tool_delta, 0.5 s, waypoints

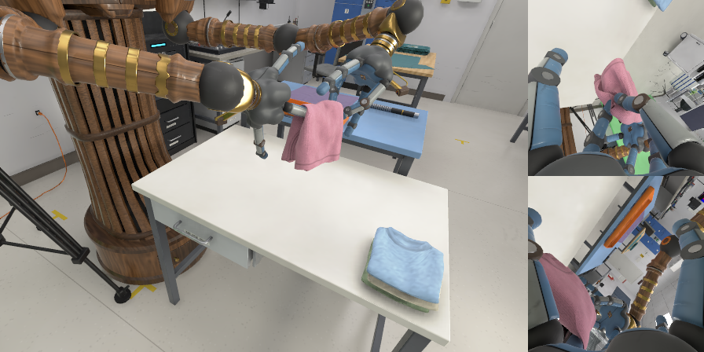R 65 241 684, 46 36 81, 25 -93 28, 195, tips 0 -141 158, 125 0 171, 0 140 161, -110 0 179. L 201 244 647, -51 75 -41, 66 5 -75, 0, tips 0 9 180, 115 0 177, 0 -11 182, -116 0 177. Base. Camera 1231, 4 57 82, 100 -6 0

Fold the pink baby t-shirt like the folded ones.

R498482510480498491500t500499500i500500500m500500500r500500500 L491508492498518501499t500471479i501500500m500543466r500500500 B500500500
